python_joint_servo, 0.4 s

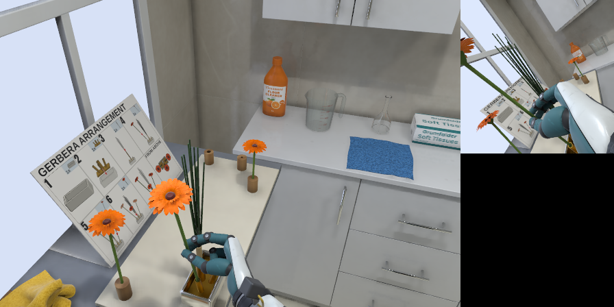R joints 41 -1 109 -60 -68 107, 591 -364 212, 94 -28 -18, -25 -95 21, 1, tips 15 38 124, 23 54 125, 6 55 125, -10 43 56, -22 42 51. Torso joints 215. Base. Camera 476 103 759, 7 -82 -57, -100 -8 0
arm.servo_j([0.719, -0.012, 1.894, -1.044, -1.181, 1.868])
arm.gripper.move(0.001)
arm.move_thumb(0.015, 0.038, 0.124)
arm.move_index(0.023, 0.054, 0.125)
arm.move_middle(0.006, 0.055, 0.125)
arm.move_ring(-0.010, 0.043, 0.056)
arm.move_little(-0.022, 0.042, 0.051)
torso.move(0.215)
base.move(0.000, 0.000, 0.000)

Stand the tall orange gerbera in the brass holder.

arm.servo_j([0.688, -0.001, 1.893, -1.046, -1.169, 1.900])
arm.gripper.move(0.000)
arm.move_thumb(0.016, 0.049, 0.121)
arm.move_index(0.022, 0.049, 0.123)
arm.move_middle(0.005, 0.049, 0.122)
arm.move_little(-0.021, 0.042, 0.051)
